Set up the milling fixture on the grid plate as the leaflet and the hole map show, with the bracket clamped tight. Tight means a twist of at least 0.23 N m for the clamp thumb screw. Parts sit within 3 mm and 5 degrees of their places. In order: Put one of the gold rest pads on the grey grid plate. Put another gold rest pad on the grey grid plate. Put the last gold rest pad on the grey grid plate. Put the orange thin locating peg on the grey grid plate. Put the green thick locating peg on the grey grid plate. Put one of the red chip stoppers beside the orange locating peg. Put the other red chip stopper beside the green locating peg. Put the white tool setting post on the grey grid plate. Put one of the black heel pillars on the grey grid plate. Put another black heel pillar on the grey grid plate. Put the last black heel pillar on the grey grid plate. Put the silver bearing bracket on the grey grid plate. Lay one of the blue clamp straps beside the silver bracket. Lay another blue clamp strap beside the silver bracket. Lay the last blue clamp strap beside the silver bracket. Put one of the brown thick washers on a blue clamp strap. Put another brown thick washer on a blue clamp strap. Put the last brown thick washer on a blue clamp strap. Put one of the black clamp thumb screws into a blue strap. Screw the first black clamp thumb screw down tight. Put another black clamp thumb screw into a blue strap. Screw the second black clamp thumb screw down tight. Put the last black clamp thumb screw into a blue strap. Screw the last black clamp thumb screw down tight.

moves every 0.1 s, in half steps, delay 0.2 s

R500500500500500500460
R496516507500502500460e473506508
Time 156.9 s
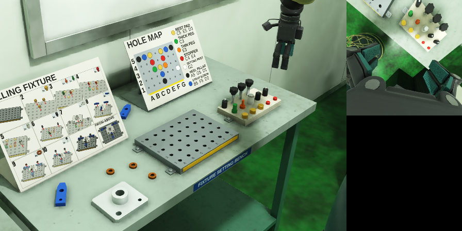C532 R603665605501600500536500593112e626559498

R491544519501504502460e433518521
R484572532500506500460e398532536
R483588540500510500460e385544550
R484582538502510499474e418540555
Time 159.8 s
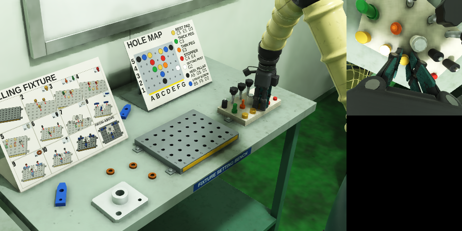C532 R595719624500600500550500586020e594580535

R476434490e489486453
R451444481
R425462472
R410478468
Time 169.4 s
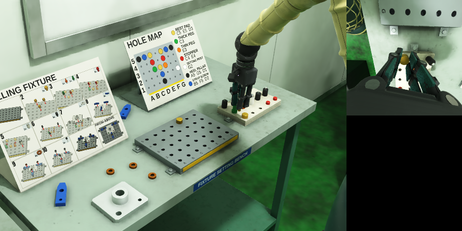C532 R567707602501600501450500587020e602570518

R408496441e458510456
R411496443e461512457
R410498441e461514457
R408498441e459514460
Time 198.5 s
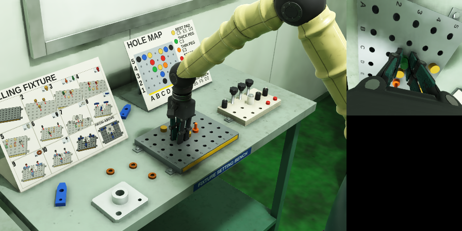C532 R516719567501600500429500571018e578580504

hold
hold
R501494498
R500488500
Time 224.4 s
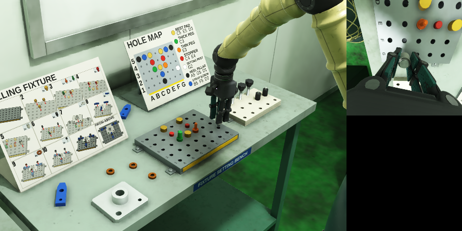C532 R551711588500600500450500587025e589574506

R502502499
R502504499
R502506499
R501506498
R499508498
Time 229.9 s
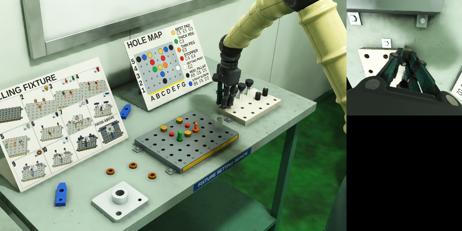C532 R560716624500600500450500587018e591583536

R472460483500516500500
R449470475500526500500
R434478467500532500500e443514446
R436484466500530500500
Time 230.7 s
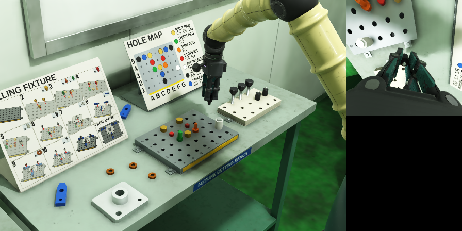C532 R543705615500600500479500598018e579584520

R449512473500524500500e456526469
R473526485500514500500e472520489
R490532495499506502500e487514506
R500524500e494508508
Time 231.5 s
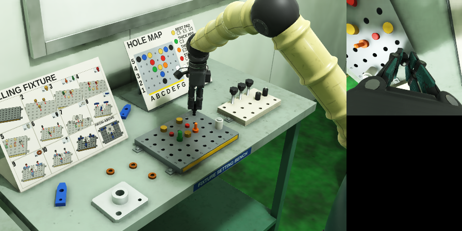C532 R530712609500600500500500600018e567591513

hold
R501500498
R501504498
R499506498
R500506500
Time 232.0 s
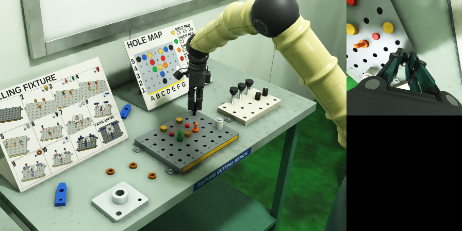C532 R530712609500600500500500600018e567591513

R500508500
R502508499
R502508499
R499510498
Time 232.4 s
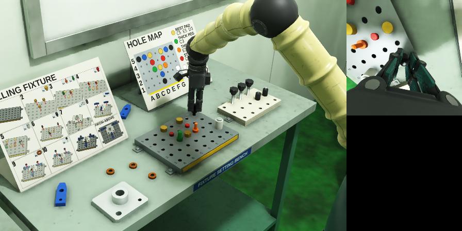C532 R530714609500600500500500600018e567592514

R499508498
R501508498
R501508498
R501508498
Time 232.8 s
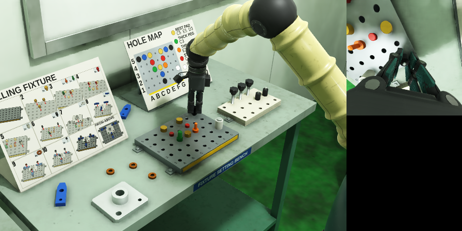C532 R530716609501600500500500600018e566592514

R499506498
hold
hold
R499502498500500500515
R499502498500500500509
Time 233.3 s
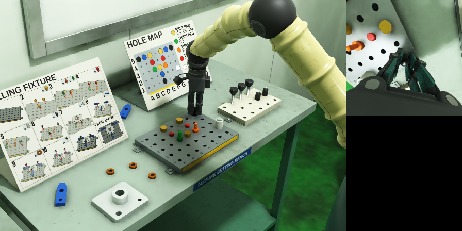C532 R530717609500600500500500600018e566593515

R500500500
hold
R502494499
R502488499
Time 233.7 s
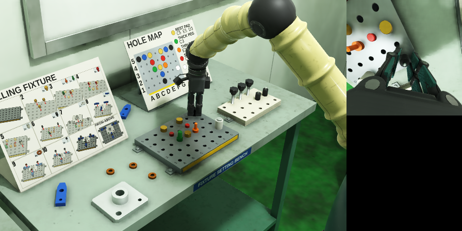C532 R530717609500600500500500600027e566593515

R504466501500506500500
R512444505500512500500e511484480
R534432515500514500500e518478484
R555436526500516500503e526476497
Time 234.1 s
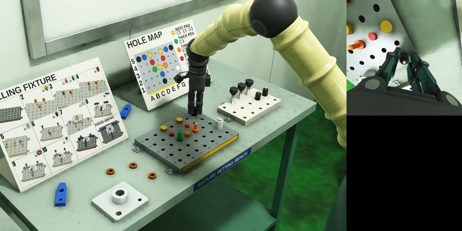C532 R530714609500600500502500600027e567592514

R578456538498518501500e531478514
R592476546498520501500e531484527
R597492549500520500500
R597496549502520499500
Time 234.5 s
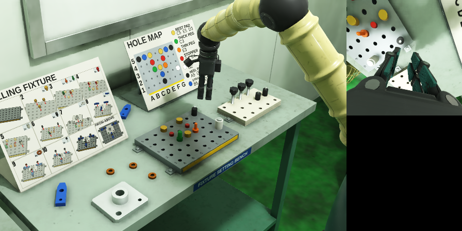C532 R544701616500600500516500599030e574586515

R599498546499520498500
R599498546499520498500e524496539
R599500548499520498500e522500539
R597500549502520499500e527500542
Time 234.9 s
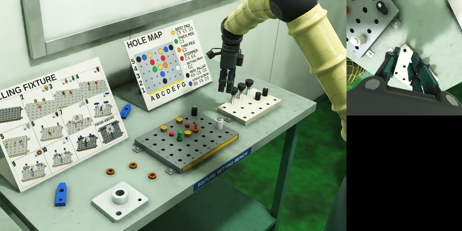C532 R562700625500600500528500596030e580584521

R597500549502520499500e530500545
R594504546499518498500e528502546
R575514535499514498500e518506541
R548524523502512499500
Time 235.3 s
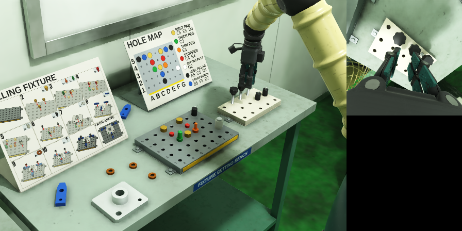C532 R586700637500600500544500590030e587584534

R524532512
R507538502
R499530498
R499514498
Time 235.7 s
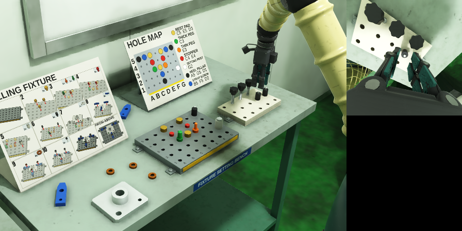C532 R595705642500600500550500587030e589585539

hold
hold
hold
hold
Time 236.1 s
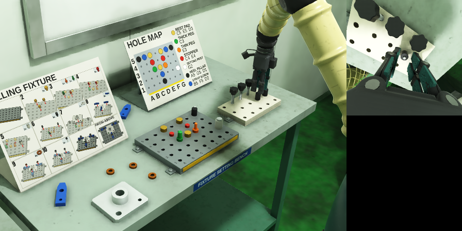C532 R595709642500600500550500587030e589586541

R500518500
R500534500
R501538502e490518517
R500530500e489516513
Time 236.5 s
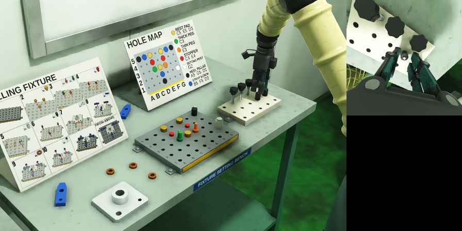C532 R595712642500600500550500587030e589587542

R499514498e496508507
R499502498500500500500e501502502
hold
R499500498500500500470
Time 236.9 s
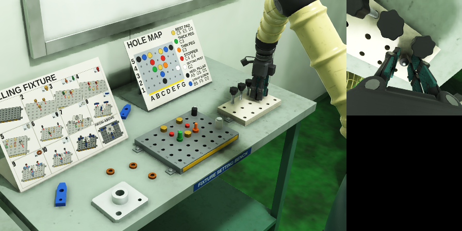C532 R595717642500600500550500587030e587589544

hold
hold
hold
hold
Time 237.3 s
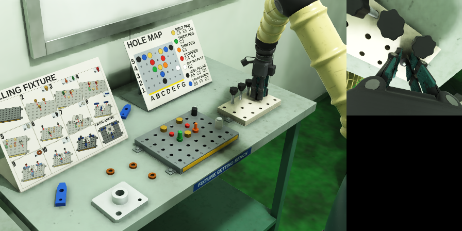C532 R595717642500600500550500587018e587589544

hold
R500476500
R498452499500498500500
R491426492500488500500
R483412486500478500500e516464456
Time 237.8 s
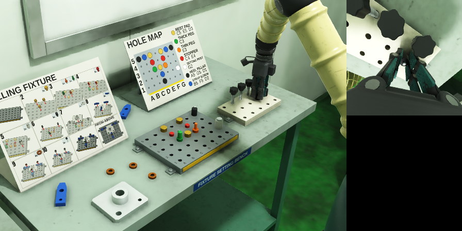C532 R595716642500600500550500587018e588589543

R465416473500472500500e507466446
R443434460500470500500
R425460449499468498500
R415478443499468498500
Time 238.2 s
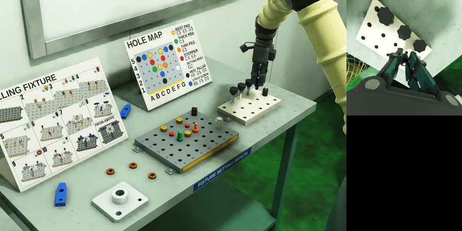C532 R590697638500600500535500594018e591580531

R411492438500468500500e484492451
R411498438499468502500e484494453
R409498439499466502500
R411498438498468501500
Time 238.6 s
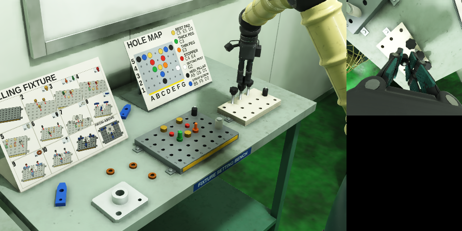C532 R572694625501600500511499599018e587578519

R411498438500468500500
R409498439501468502500e485500463
R409498439501466502500e483502463
R411500436498466501500e485502469
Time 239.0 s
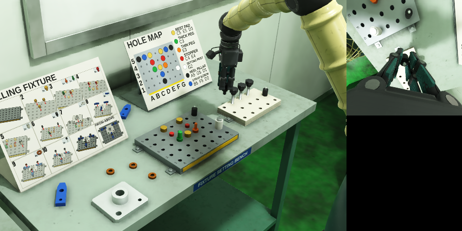C532 R555694614501600500490500600018e585578513

R411498438498468501500e486502473
R411498438498468501500e486504473
R411498438501468502500e486506475
R409498439501468502500e485508477
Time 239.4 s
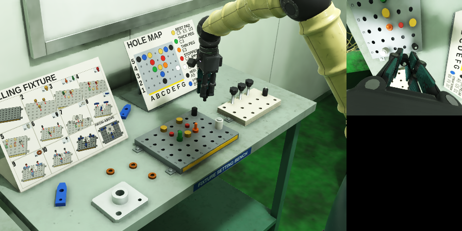C532 R536694600501600500466500594018e581578505

R411498438501468502500e484510480
R412500440498468501500e480510483
R411500438498468501500e479512485
R409502439499466502500e480514487
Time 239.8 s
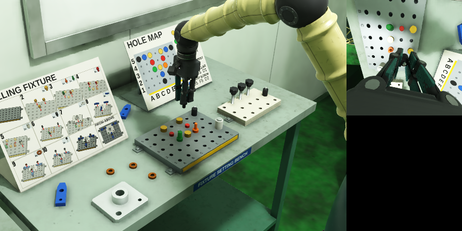C532 R517694587501600501444500583018e578580499

R412512440501466502500
R420524446500468500500
R438546458500472500500
R458564470499474502500
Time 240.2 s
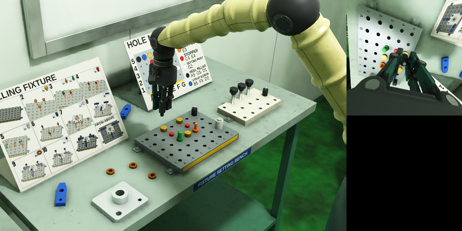C532 R495696572501600500423500564018e571585496

R479566485499482502500e477522515
R494556495501490502500
R500534500
R502514499
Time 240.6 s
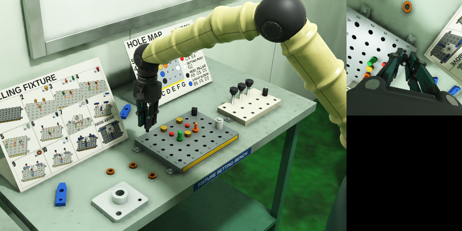C532 R487708567501600500414501551018e565590499

hold
R500500500
R500500500
hold
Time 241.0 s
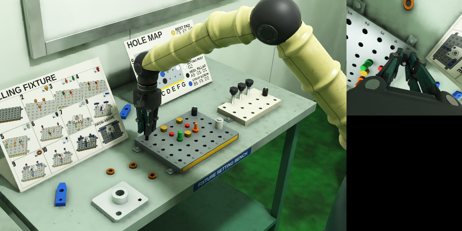C532 R487712567500600500413500550018e565591499

hold
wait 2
R500502500
R500504500
R500508500
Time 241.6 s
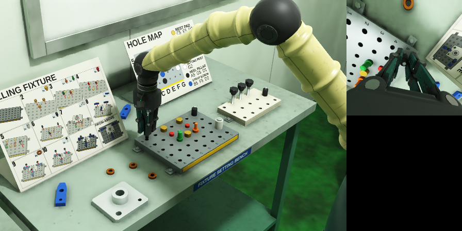C532 R487712567500600500413500550018e565591499

R500508500
R500508500
R499508498
R500510500
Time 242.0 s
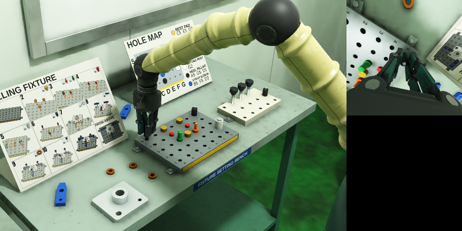C532 R487714567500600500413500550018e564591500

R500512500
R500508500
R500508500
R500508500
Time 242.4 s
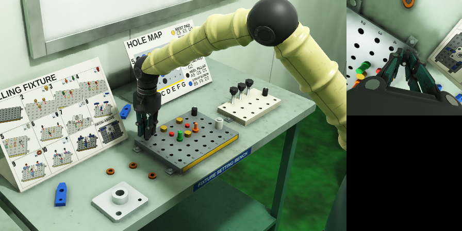C532 R487716567500600500413500550018e564592501

R500506500
R500502500
hold
hold
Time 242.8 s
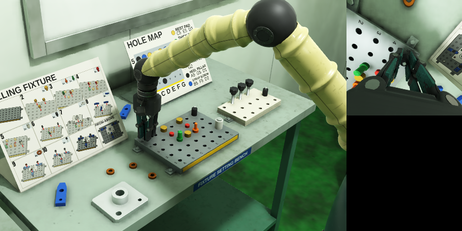C532 R487717567500600500413500550018e563592501

R500502500500500500515
R500500500500500500509
hold
R500498500
R500494500
R502488499
R505466503
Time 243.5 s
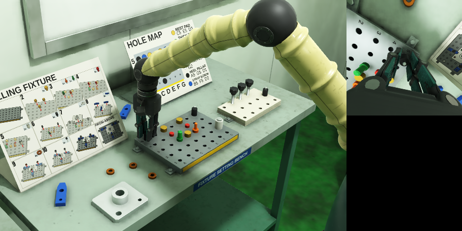C532 R487717567500600500413500550027e563592501

R512444507e519478488
R531434520e531470493
R551438533500500500503e542466507
R571458550e548466522
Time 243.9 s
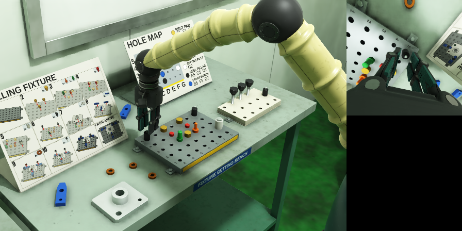C532 R489708568500600500413500550027e566590500

R582478560e546470530
R587492562e544474537
R588496560e542478538
R589498562e542480538
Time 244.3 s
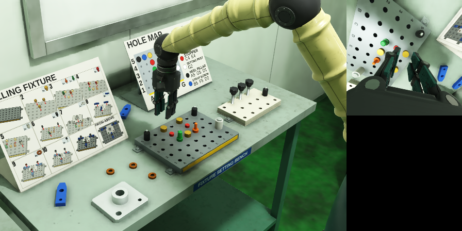C532 R505701579500600500414500550030e576582504

R589500562e540482538
R591500563e543484540
R589500562e543486540
R589498562e543488540
